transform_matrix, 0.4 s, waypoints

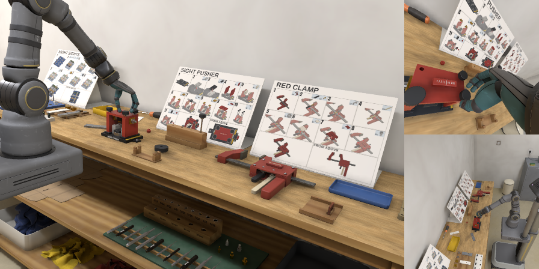R 448 11 123, -1 -1 -100, 78 -63 0, 29, tips 13 18 105, 20 60 106, 5 60 105. Base. Camera -444 -924 422, 80 53 -28, 57 -82 7
matrix: 0.630 0.776 -0.008 0.448 0.776 -0.630 -0.007 0.011 -0.011 -0.002 -1.000 0.123; gripper: 0.029; thumb: 0.013 0.018 0.105; index: 0.020 0.060 0.106; middle: 0.005 0.060 0.105
base: 0.000 0.000 0.000

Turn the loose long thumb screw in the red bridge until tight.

matrix: 0.101 0.995 -0.003 0.448 0.995 -0.101 0.000 0.012 0.000 -0.003 -1.000 0.124; gripper: 0.030; index: 0.020 0.060 0.105
base: 0.000 0.000 0.001
